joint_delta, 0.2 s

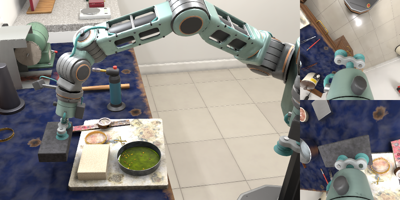R joints 128 19 -44 66 -42 -34 -136, 631 -588 104, 35 -5 -94, -71 -67 -23, 0. L joints 147 -15 36 65 39 -77 0, 554 -22 272, 0 0 -100, 0 100 0, 40. Torso joints 523. Camera 1065 35 666, -68 -50 -53, -59 80 0

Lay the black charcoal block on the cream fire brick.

R539421478653510571498500 L501502501502500502500500
